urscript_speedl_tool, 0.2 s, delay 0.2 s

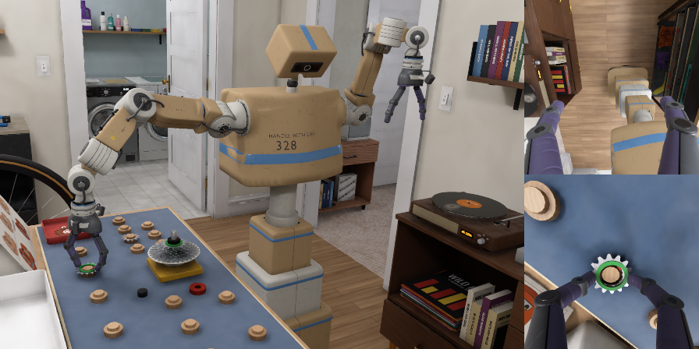R -434 639 1173, 0 100 0, 96 0 -27, 42, tips 0 -29 146, 0 29 147. L 453 266 1494, 0 100 0, -87 0 -50, 126, tips 0 75 146, 0 -74 147. Base. Camera 1540, 1 30 95, 100 -5 0

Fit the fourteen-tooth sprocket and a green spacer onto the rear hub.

speedl(in_tool([0.063, 0.126, -0.142, 0.00, 0.00, 0.00]), a=5) # right
rq_move(200) # right
set_thumb([0.000, 0.000, 0.000]) # right
set_index([0.000, 0.000, 0.000]) # right
speedl(in_tool([-0.001, -0.003, 0.000, 0.00, 0.00, 0.00]), a=5) # left
rq_move(0) # left
set_thumb([0.000, 0.000, 0.000]) # left
set_index([0.000, 0.000, 0.000]) # left
set_base([0.000, 0.000, 0.00])
